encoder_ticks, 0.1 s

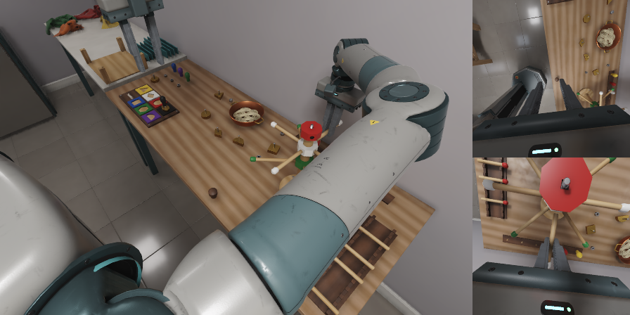R joints 96 22 -110 54 -75 80 47, 786 -234 240, -1 0 -100, 31 95 0, 11. L joints 128 42 -103 108 120 -93 136, 521 211 498, 0 0 -100, 95 -31 0, 44. Torso joints 763. Base. Camera 113 -325 803, 56 39 -74, 52 -85 -5
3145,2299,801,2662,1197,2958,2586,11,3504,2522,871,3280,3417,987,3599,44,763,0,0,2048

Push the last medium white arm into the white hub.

3151,2310,799,2698,1194,2953,2612,0,3504,2522,871,3281,3416,988,3599,44,763,0,0,2048
